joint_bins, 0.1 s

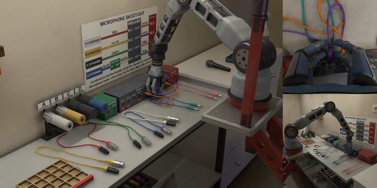R joints 17 58 91 10 34 -115, 775 -149 49, -1 10 -99, 1 99 10, 25, tips 18 -21 147, 18 21 146, -18 20 146, -18 -20 147. Torso joints 549. Base. Camera -308 1360 866, 56 -72 -41, -79 -62 0

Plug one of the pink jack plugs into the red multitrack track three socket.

128 125 129 128 129 128 49 128 128 128 128 128 128 128 128 128 128 128 128 128 128 128 128
